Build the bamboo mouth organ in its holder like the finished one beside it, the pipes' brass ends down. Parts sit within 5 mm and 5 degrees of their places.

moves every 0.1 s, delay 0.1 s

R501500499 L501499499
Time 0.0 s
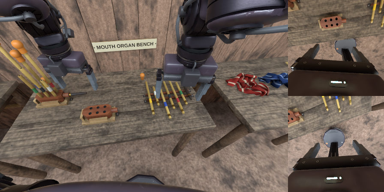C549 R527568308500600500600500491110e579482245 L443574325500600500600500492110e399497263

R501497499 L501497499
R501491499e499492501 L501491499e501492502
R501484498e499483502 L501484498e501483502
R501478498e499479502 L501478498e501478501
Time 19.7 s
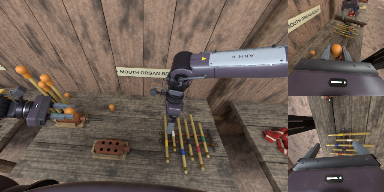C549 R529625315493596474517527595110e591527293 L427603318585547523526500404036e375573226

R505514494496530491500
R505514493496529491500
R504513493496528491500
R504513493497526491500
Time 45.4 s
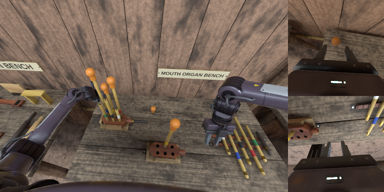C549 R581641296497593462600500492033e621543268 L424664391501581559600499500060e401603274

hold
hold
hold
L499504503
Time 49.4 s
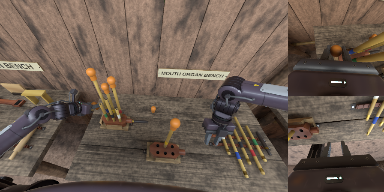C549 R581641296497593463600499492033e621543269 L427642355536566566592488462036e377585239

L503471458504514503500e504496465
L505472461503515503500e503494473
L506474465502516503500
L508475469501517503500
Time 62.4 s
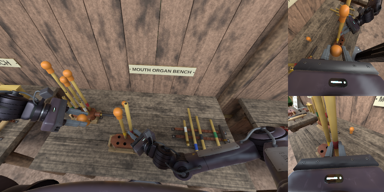C549 R484645314435537566571500570014e600592279 L442605310570569518526500403036e374572227

R501513498e495504501
R501513499e494504502
R501512499
R500509499
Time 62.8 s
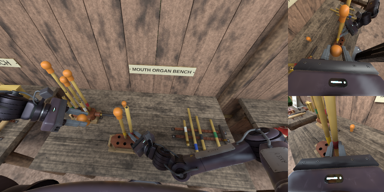C549 R483651314435537566571499570014e598593279 L442605310570569518526500403036e374572227

R501505499
hold
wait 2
R501500499500500500510
R501500499500500500508
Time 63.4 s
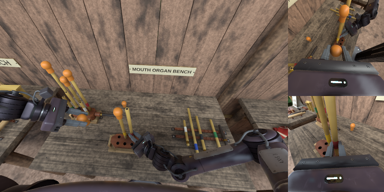C549 R483652314435537566571500570014e597595278 L442605310570569518526500403036e374572227

hold
hold
R501499498 L503498499
R504498495 L511491499501503498500
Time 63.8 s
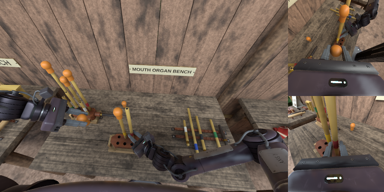C549 R483653314435537566571500570022e597595278 L442605310570569518526499403036e374572227

R509497491 L521482500502507496500
R516496485 L531472501502511494500
R522496480499500500500e521498480 L538465502501514493500
R527498483495502498503e525494478 L541464502501514493500
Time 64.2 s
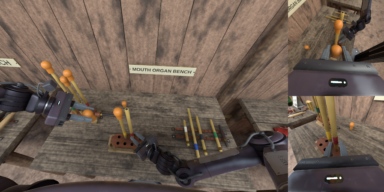C549 R488652310435538566571500570022e601594276 L452596311576564511514500401036e373569233

R530501488491504497505e524487485 L541465502501513494500
R532504494488506496500e522481491 L541467504501512495500
R533507498485507494508 L541472505500510496500
R533508499483507494500 L537484504500507497500
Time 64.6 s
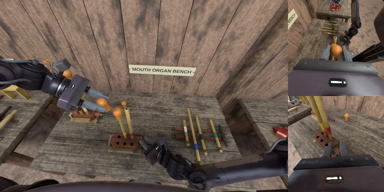C549 R501653305442551563576506565030e611589269 L470582313581558495494501400036e370554249

R533508499483507494500 L532497501500504497500
R533507498483508494500 L523504498500502498500
R533507497483508494503 L514506497
R533507497484507494500e511477495 L506504498
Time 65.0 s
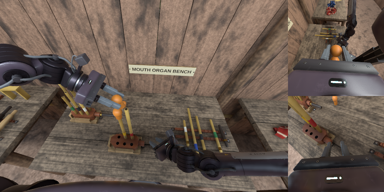C549 R515656305454571554584515553034e619578263 L482581313582556490487500401036e373543259

R533507497483507494500e507479499
R533508498483507493500e505483502
R534508498483507493500e501487504 L500500499
R534507497483507494500e499489505
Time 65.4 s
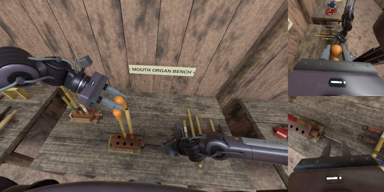C549 R530660304466586539590518539033e624570261 L483582313582556490488500401036e373542260

R534506496483508494500
R534506496482508493500
R533506496482507493500
R532505496483507494500
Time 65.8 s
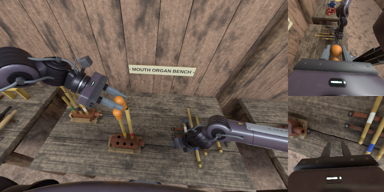C549 R545662303478596518596517523033e624565263 L483582313582556490488500401036e373542260

R532505496483507494500
R532505496483507494500
R532504496483507494500e493495514
R532504496483507493500
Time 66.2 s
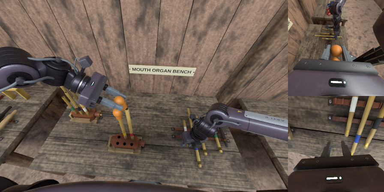C549 R560665302487599495599513508033e622564266 L483582313582556490488500401036e373542260

R532504496484507493500
R530504496484507494500
R528503496485507495500e488495519
R521501497489505496500e488492519
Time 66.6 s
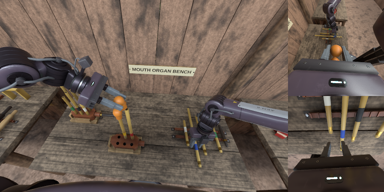C549 R573666300494595471600505495033e619563271 L483582313582556490488500401036e373542260

R514500499493503497500e491495513
R506500498e495499507
R502500498
hold
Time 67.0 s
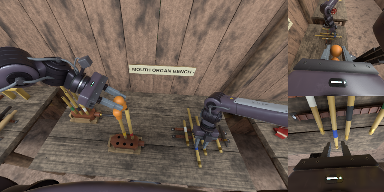C549 R578666300496593462600501491033e616560276 L483581313582556490488500401036e373542259

hold
hold
hold
R499499499
R499499499
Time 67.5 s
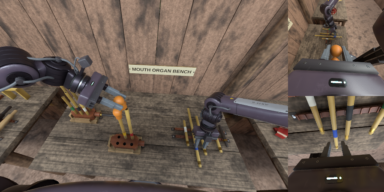C549 R578667300496593463600501491033e616560276 L483581313582556490488500401036e373542259

R499500499
hold
hold
hold
R500508499500500499500 L500500499
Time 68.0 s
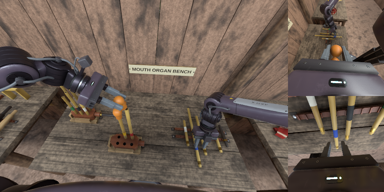C549 R578667300496593463600501491033e616561276 L483581313582556490488500401036e373542259

R501517500 L501502499
R501523500 L502504499
R501525500 L503504499501500499500
R500521499 L503503499
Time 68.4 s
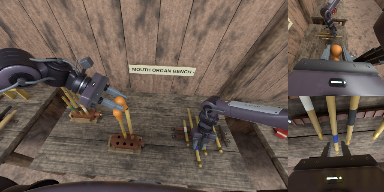C549 R578675300497593462600500491033e614564278 L484583313583556490488501401036e373542260

R500513499501500500466 L503502498
R500506499 L504502498500500501500
L504501498500500502500
L504501498501500505500
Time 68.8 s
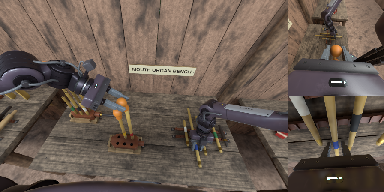C549 R578680300497593463600500491030e612567279 L485584313582556491488501401036e373541261

L504501498501500508500
L504502498501500510500
L503504498502500512500e510484517
L502504498502500512500e511482516
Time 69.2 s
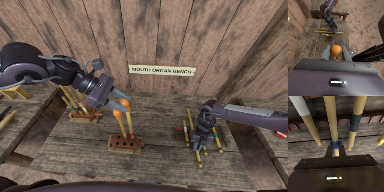C549 R578680300497593463600500491014e612567279 L487585312575566492488501401036e376536265

L502505498501500512500e512479516
L501505499501500510500
L500506499501500508500
L499507499501500506500
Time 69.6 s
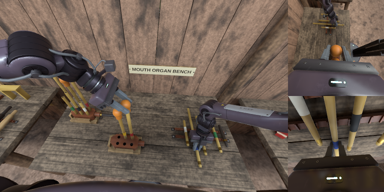C549 R578680300497593463600500491014e612567279 L487588312563578493488501401036e380529271

L498507498
L499505498500500501500
L499503498
hold
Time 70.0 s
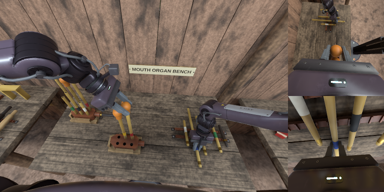C549 R578680300497593463600500491014e612567279 L487591312559580493488501401036e382527273

hold
hold
L500500499500500500516
hold
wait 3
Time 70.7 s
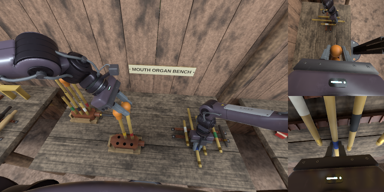C549 R578680300497593463600500491014e612567279 L487591312559580493488501401038e382527273

hold
hold
hold
R500496499 L498497499
R500491499 L496494499
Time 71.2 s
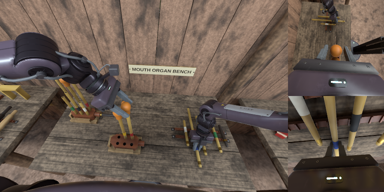C549 R578680300497593463600500491014e612567279 L487591312559580493488501401052e382527273

R498484499501500500500 L491488500
R496478499503499501500 L485481500
R492479499507498502500 L478478501500499499500
R487486498512498504500e515489483 L470479503500497498500
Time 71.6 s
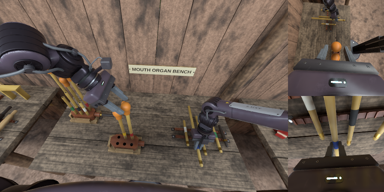C549 R577673300496594466600501492014e615564277 L482585313559580494488501401052e380527269

R483492498515497506500 L462484506500495497500
R481494498517496506500 L455490508499493496500
R481494499517496506500 L454498509499492496500
R481493499517497506500 L458507510500491496500
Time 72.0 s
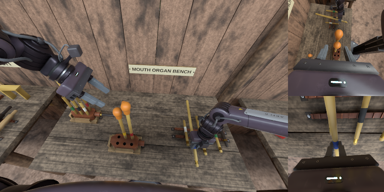C549 R570669300490599488600510498014e622561267 L465578317564577499497501400052e374537259

R481494498517497506500 L464518511500489496503
R481494498518496507500 L470530510500488497500
R481493498518496507500 L476539510500487498505
R480492498517497506500 L480544510500486499500e500528481
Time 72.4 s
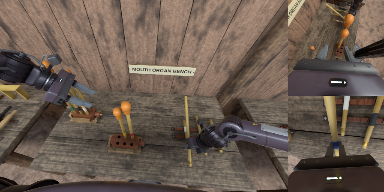C549 R561666299481597514598518508014e628560255 L450588322568572510513500401057e370553250

R478491498517497506500 L483547509500486499500e502525479
R475489499518496506500 L485548507500485499500e503523478
R471487498518496507500 L490548505500485500503
R467485498517496507500 L494549502500484500500
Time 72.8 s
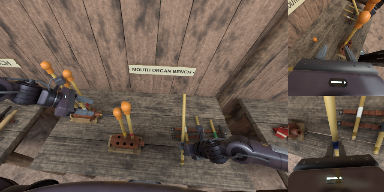C549 R551662299471588537595523519014e630561245 L443610326566571524535499406061e371566240

R464483498517496507500 L499549501500484500500
R460481498518496507500 L502550500499484500500
R457478499518497507500 L504549500499484500500
R453476498518497507500 L505547502499484500500e503508494
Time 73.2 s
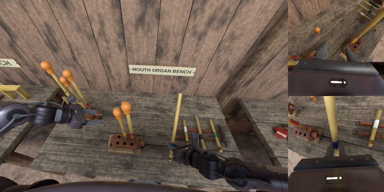C549 R534655299461573556592526531014e630566245 L442632327559571538556498417060e374574232

R451476498518497506500 L507541509499486500500e501506508
R451476499517497505500 L508534518499488501500
R453478500515498504500 L507524527500490501500
R457482500513500503500 L508514534500492501500e513533523
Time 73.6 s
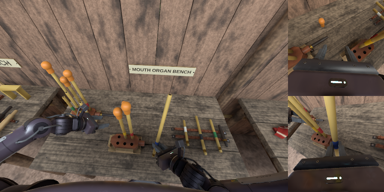C549 R513645298452554569588524541014e620584257 L445650333550572548571497430060e375578235

R459486500511501501500 L510508537500494501500e519540525
R455488501510502499500e449549503 L513507540499495502500e523538532
R451490502509503497500e443552485 L514510544498495503500
R450493503508505495500e436551470 L515512546498496504500
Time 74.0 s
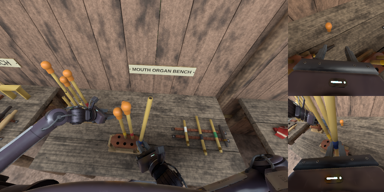C549 R492639299453542578588518543014e601605262 L450655350544574551578498437060e382593246

R451496505507506494500e432544463 L516514545497497504500
R453497507506506493500e432533460 L517515542497497504500
R457499509505506493500e437520461 L516516538497497504500
R468502514503505495500e452510469 L512512527497498503500
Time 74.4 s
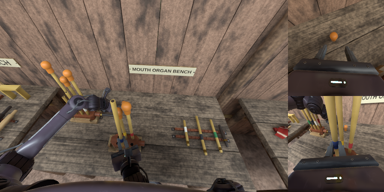C549 R471638302465539585593505536014e572624246 L458662370537579549581499441060e397604265

R480504519502503497500e470504480 L508506516498499502500
R492506523e488501496 L504502507500499502500
R500506524
R503505520501499500500
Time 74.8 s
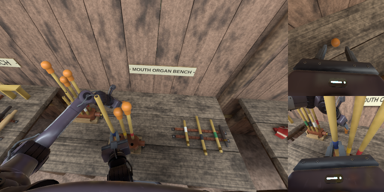C549 R464640311470538588595501532014e556627237 L461665376534581548582500442060e405606274

R502503512
R501501505
hold
hold
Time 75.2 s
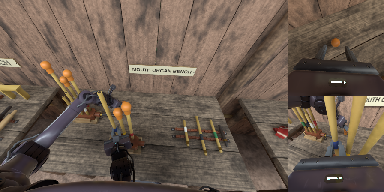C549 R464642316470538588595500533014e557627240 L460665376534581548582500443060e405606273

R501499499
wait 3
R502499499
hold
hold
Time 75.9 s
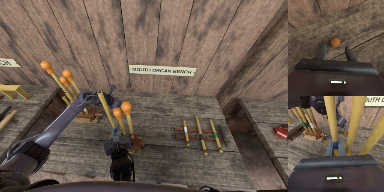C549 R464642316470538588595500533014e558627240 L460665376534581548582500443060e405606273

hold
R501500499 L502503502
R501502499 L504508505
R501505499 L507514509
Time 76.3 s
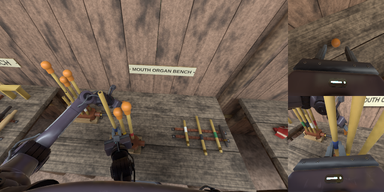C549 R464642317470538588595500533014e558627240 L461666377534581548582500442060e405606274

R501507499 L509518512
R501510499 L509519511
R501512498 L507516509
R501513498 L505511506500500500500
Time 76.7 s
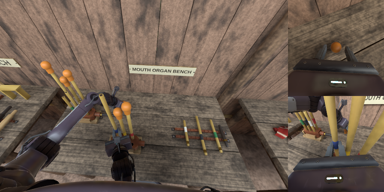C549 R464646316470538588595500533014e558627239 L464674382534581548582500442060e411607278

R501514498 L504506503500500500460
R501512499 L503502501500499500460
R501509499 L501500500500500500460
R501504499
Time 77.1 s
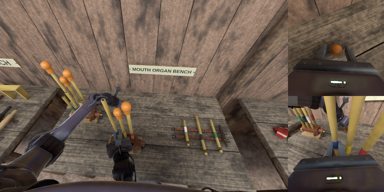C549 R464652316470537588595500533014e558627239 L465677384534581548582500443057e414608280

L501498499500500500460
L501499499500500500464
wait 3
R501500499500500500510
R501500499500500500508
hold
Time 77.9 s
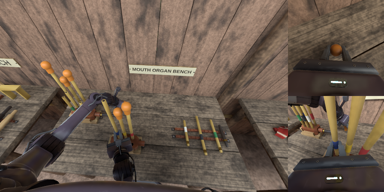C549 R464652317470538588595500533014e558627239 L465677384534581548582500442036e414608280

hold
hold
hold
R501498496 L500496498
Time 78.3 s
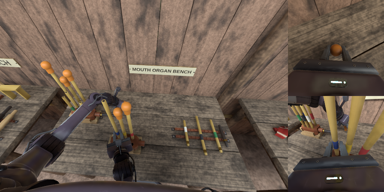C549 R464653317470538588595500533022e558627239 L465677384534581548582500442036e414608280

R503498492 L500490498
R506497485e504500497 L500481498
R509495477e508500494 L500472495500501499500
R515495474499498500503 L500465488501505498500
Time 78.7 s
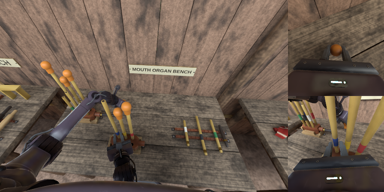C549 R466652312470538587594500533022e560627237 L465671383534581548582500442036e413607280

R524496477498495501500 L500460479501509497500
R534498483496491502507 L499457474502512497500
R542500489493487503500 L499455472502513496500
R548500495491487503503e579468513 L499455470501514496500
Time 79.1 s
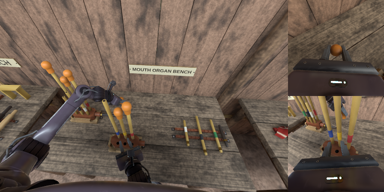C549 R478651303460541582591504542029e576625235 L464654375544578545573498431036e405604276

R549501498490489501500e573459513 L499455470501514496500
R548503502489492500500e561455510 L498455469502514495500
R547505506488496499500e550455508 L497455469502514495500
R545506510486500497500 L497455469501514495500e476473495
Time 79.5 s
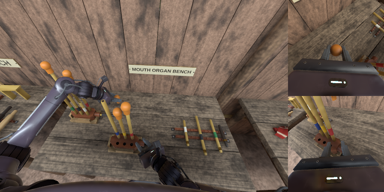C549 R498652303449553568584513553033e606608238 L462634361557574536557496418036e394598271

R545507514485503495500 L497455469501514495500e470461494
R545508516484504494500 L497454469502514496500e471457493
R545509516484505494500 L497455468502514496500e478464492
R546508516484506494500 L497454468502514495500e481465489
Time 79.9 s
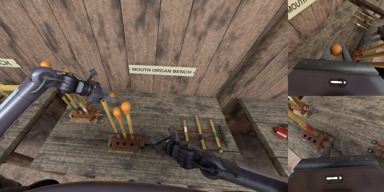C549 R518655310456570556587518546033e620592241 L461615349567569525539496408036e383584267

R546509515483506494500 L498454468501514495500e485468490
R546508514483506494500 L497453469502514495500e488470490
R547508512483506494500 L496454469502514495500e490472488
R547507510483506494500 L496454468502514495500e493477489
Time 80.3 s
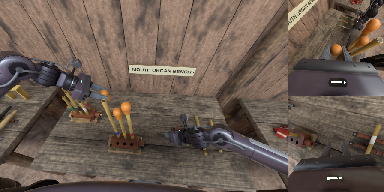C549 R539659317467585540592520533033e624584246 L459595335576564512519497402036e375569262

R548507508483506493500 L497454468502514495500e494477492
R548507506483506493500 L497454468501514495500e496476492
R549506505483506494500 L496455468501514495500e498481494
R550506503483506494500 L501465473502511496500e498489497
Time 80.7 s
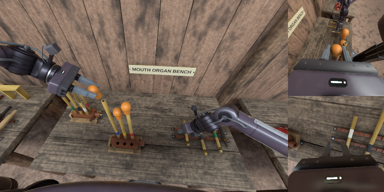C549 R560661321479596520597518519033e623581252 L458576322580559498498498400036e372557256

R550506502484506494500 L509482480501508497500e501497501
R550505500484505494500e495492520 L513496487500505498500e500500503
R551505498484505494500e495485524 L513504494e500502503
R552504498484506494500e493483527 L509505497e500502503
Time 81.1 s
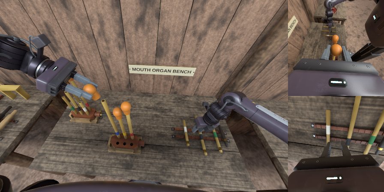C549 R582664321488599497599513506033e622578259 L461570315582557490488499401036e371553255

R552504497484506494500e489483530 L504502497501500499500e500504501
R551504497484506494500e485480535 L500500498e500502502
R548503496485506495500e479479540 Le501503503
R541501498488505495500e476485536
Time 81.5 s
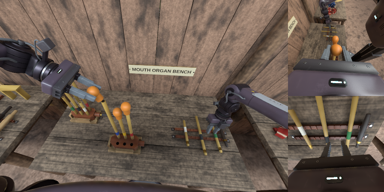C549 R604666320493596473600505495033e618570271 L463571314582556490488500401036e371553254

R529500499492503496500e478493527
R516500498495501497500e483498517
hold
hold
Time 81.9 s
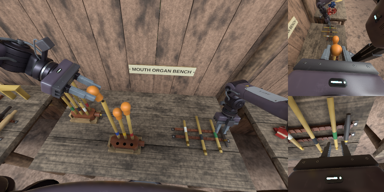C549 R615666320496593463600500491033e610566282 L463571314582556490488500401036e371554254

R500500498
hold
hold
hold
